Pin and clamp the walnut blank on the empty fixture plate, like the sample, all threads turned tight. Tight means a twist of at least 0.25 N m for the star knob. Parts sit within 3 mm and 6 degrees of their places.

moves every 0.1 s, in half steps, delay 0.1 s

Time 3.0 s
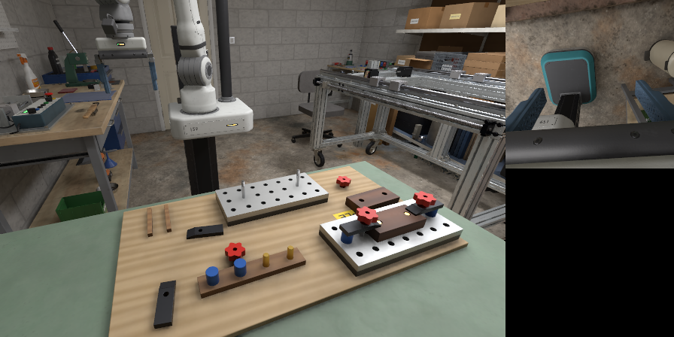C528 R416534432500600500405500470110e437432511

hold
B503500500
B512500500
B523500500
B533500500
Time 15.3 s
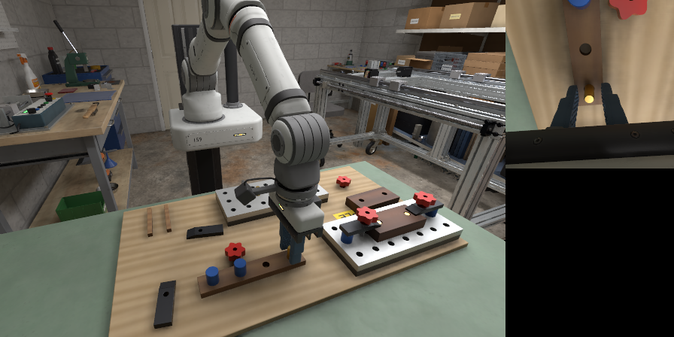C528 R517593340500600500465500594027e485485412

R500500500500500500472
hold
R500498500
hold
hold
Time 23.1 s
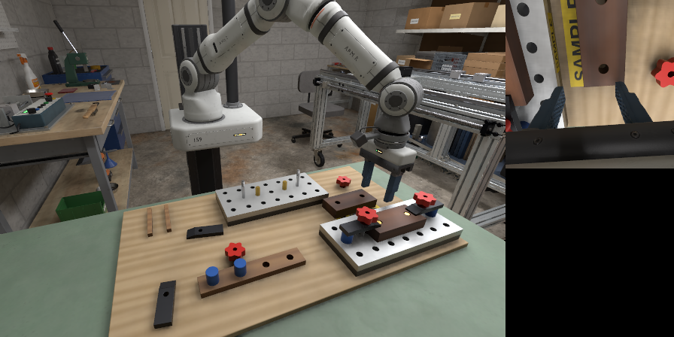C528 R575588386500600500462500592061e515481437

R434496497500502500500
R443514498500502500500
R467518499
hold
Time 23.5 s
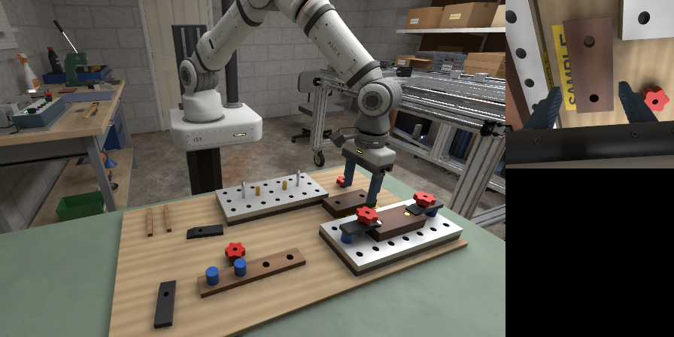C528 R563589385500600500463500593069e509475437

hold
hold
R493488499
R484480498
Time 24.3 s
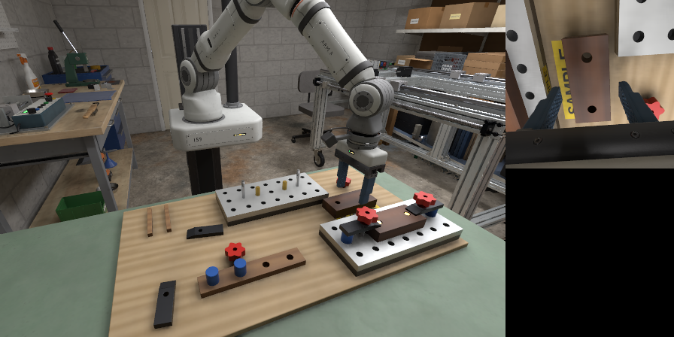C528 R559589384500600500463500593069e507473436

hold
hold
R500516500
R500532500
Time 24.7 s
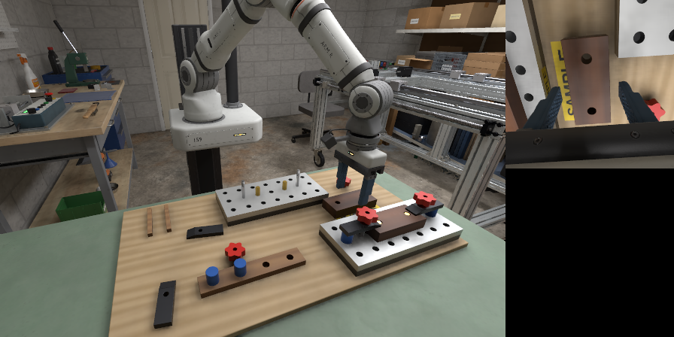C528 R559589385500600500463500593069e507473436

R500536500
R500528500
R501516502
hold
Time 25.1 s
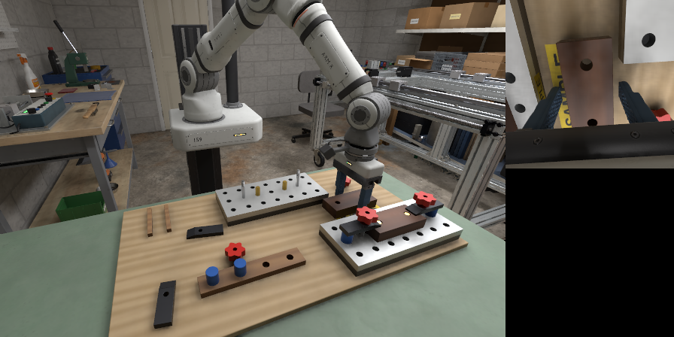C528 R559596385500600500463500593069e509477434

R500500500
R500498500500500500460
R500498500500500500460
R500500500500500500460
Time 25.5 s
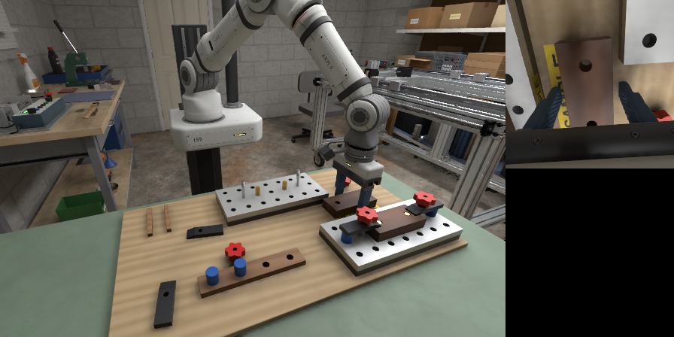C528 R559596385500600500463500593069e509477434

R500500500500500500460
R498500501500500500460
R500500500500500500490
R500500500500500500490
R500500500500500500490
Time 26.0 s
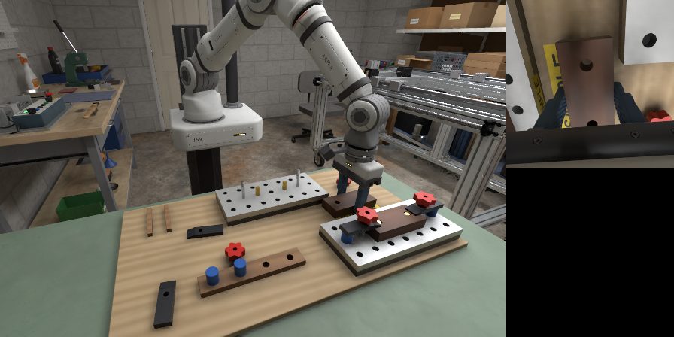C528 R560596385500600500463500593053e509477434

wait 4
R500474500
R498444501
R494414500
R488400503
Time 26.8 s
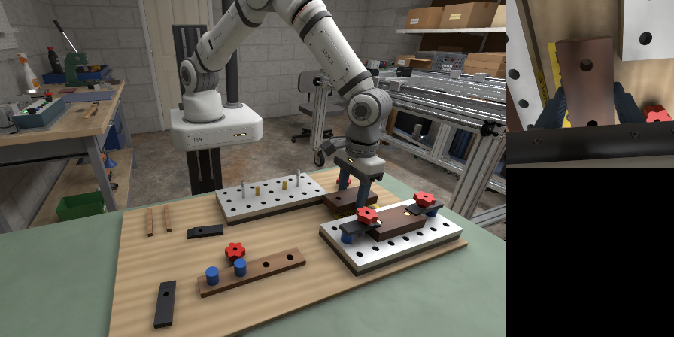C528 R560591385500600500463500593053e508474436

R477394503
R466398506
R442418507
R420440511500502500500
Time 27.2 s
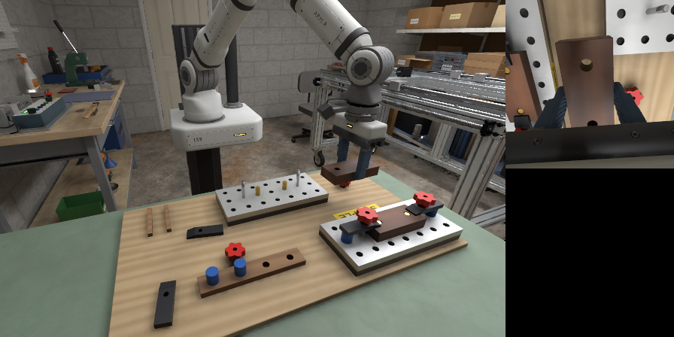C528 R555571385500600500463500593053e500462442

R404468514
R396486515
R393498514
R395504513
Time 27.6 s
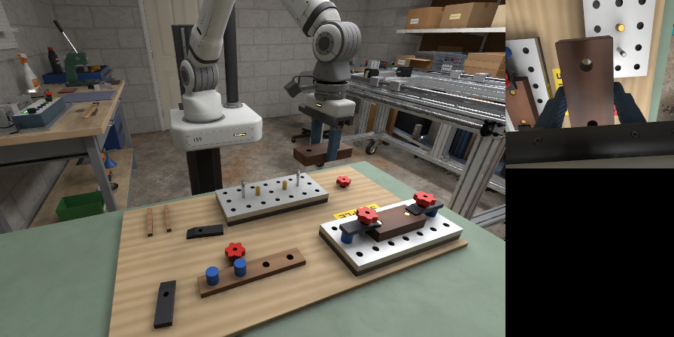C528 R540563387501600500464501593053e488451447

R400518515501502502500
R408538514
R432564509
R458578504
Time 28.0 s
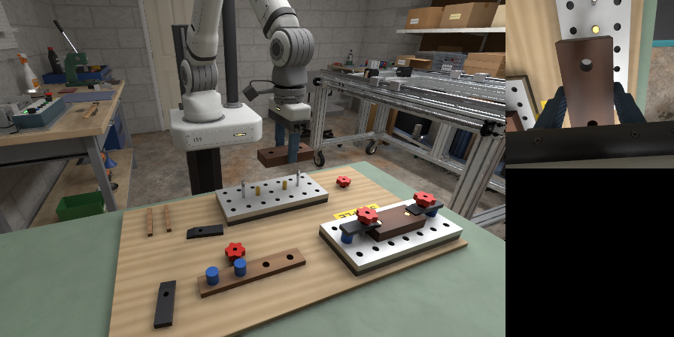C528 R516566391500600500465500594053e478446449

R482568503
R494546502
R498522501
hold
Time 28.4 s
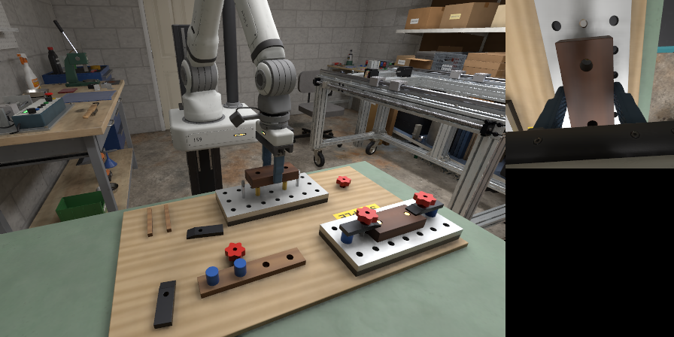C528 R511579391500600500465500594053e480450443

hold
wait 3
R501502502500502500500
R503504501
R502508499
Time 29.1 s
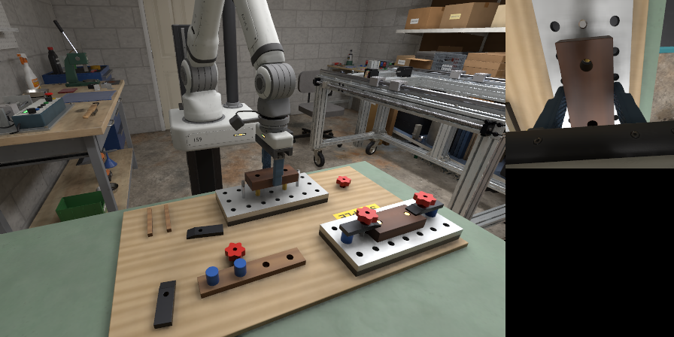C528 R511581391500600500465500594053e480451442

R500510500
R498510501
R500510500
R500510500
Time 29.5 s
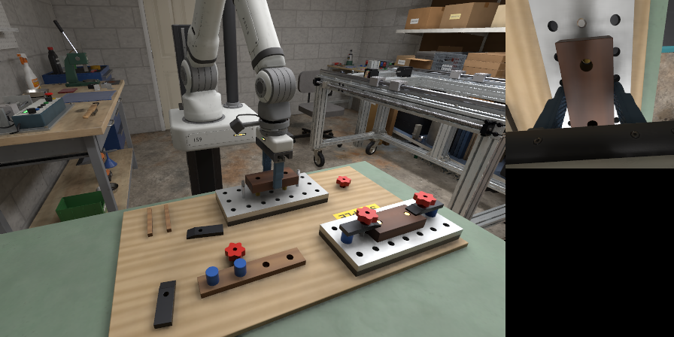C528 R511583391500600500466500594053e481452441

R500510500
R500508500
R500510500
R500510500
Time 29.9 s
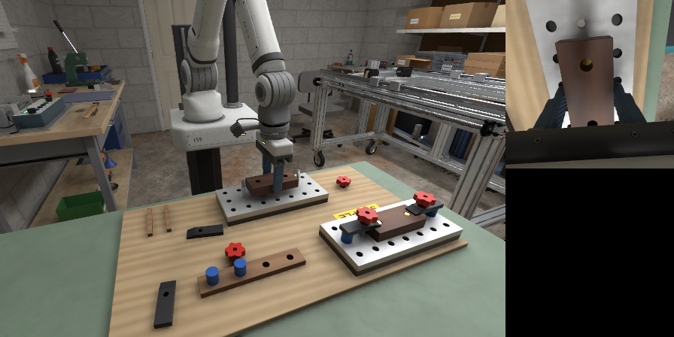C528 R511585391500600500466500594053e481453440

R500510500
R500510500
R500510500
R500510500
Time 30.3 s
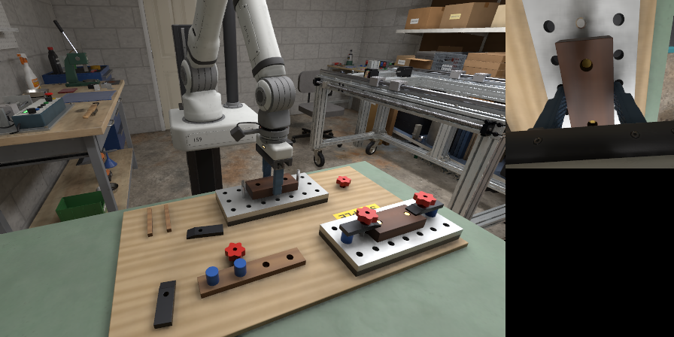C528 R511588391500600500466500594053e482454439

R501508502
R499506503
hold
hold
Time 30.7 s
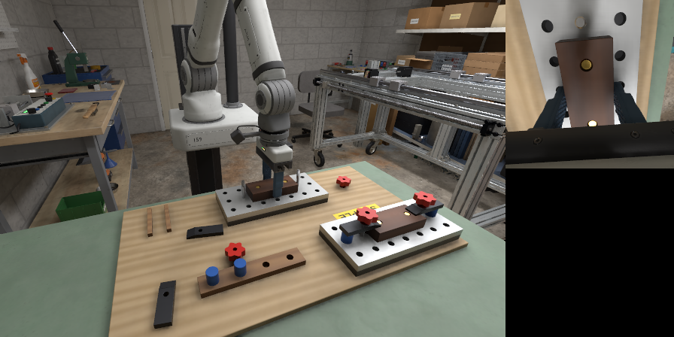C528 R511589391500600500466500594053e483455438

R500500500
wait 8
R500500500500500500512
hold
hold
hold
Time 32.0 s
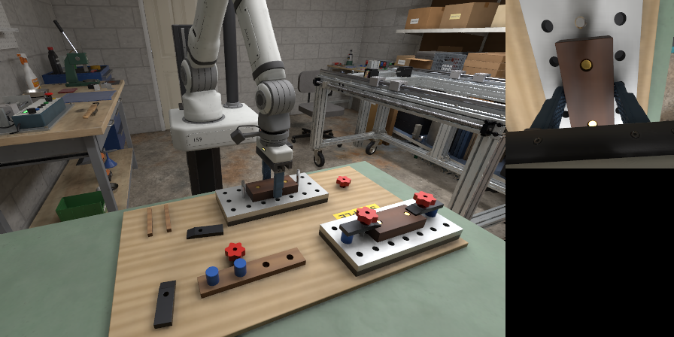C528 R511589391500600500466500594058e483455438

hold
hold
R500484500
R500458500
R495434487
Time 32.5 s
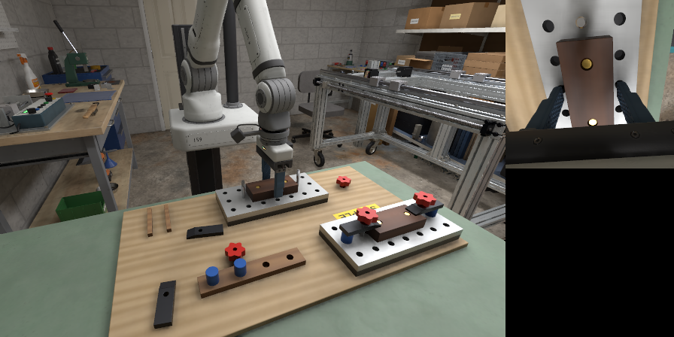C528 R511587391500600500466500594065e482455438

R487420464
R479432433502500499473
R473462409
R472488395
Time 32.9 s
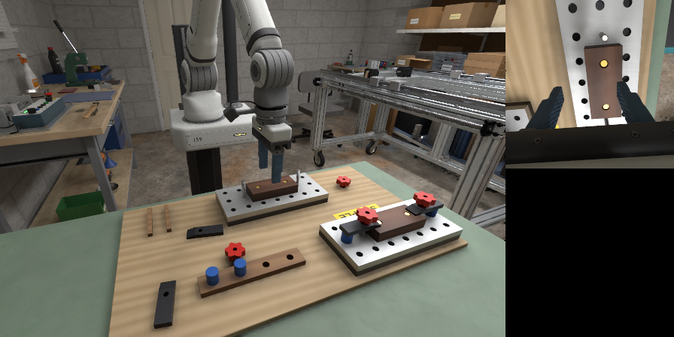C528 R509574384500600500466500594065e477450442

R469500389
R468500390
R468500390
R468500390
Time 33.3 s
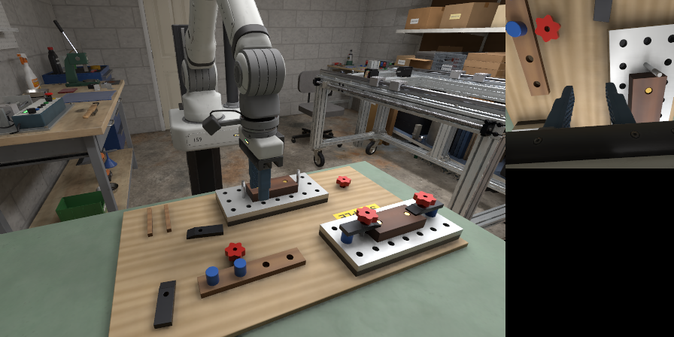C528 R502573359500600501466499594038e474458431

R468502390498500501500
R471516397
R474542411
R482562436
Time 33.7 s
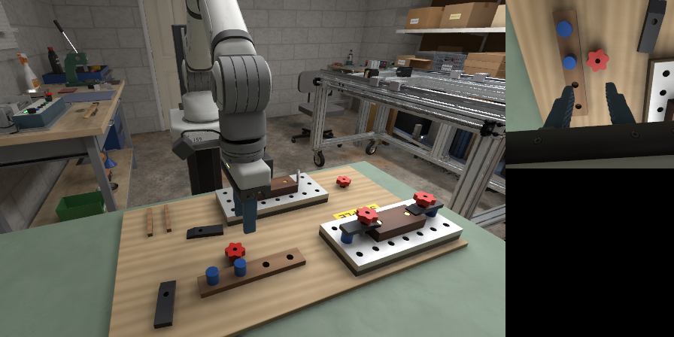C528 R495575338500600501465499594038e472470418

R491566467
R498548490
R500522500
R501504502
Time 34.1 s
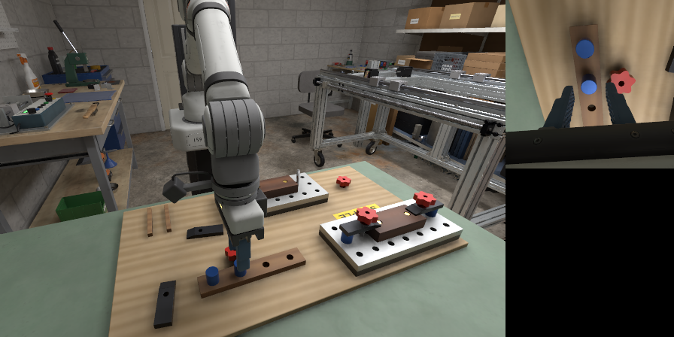C528 R493586331500600501465499594038e472482410

hold
hold
hold
R500510500
R502520499
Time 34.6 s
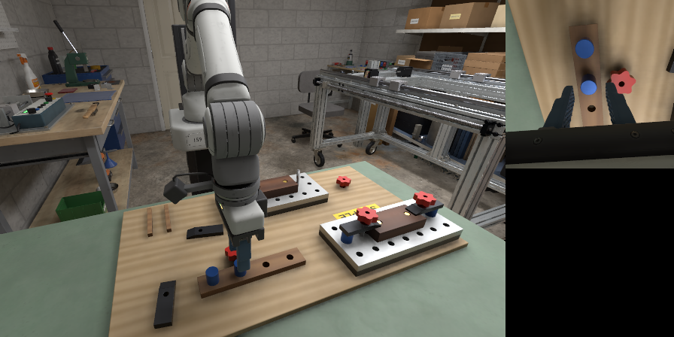C528 R493586331500600500465500594038e472482410

R502526499
R502522499
R500512500
hold
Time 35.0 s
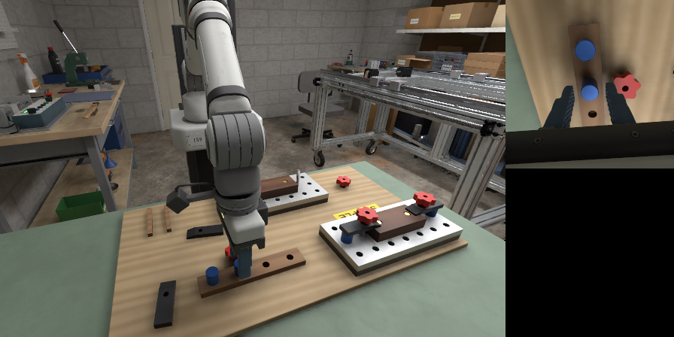C528 R494591331500600500465500594038e472485408

hold
R498500501500500500462
hold
hold
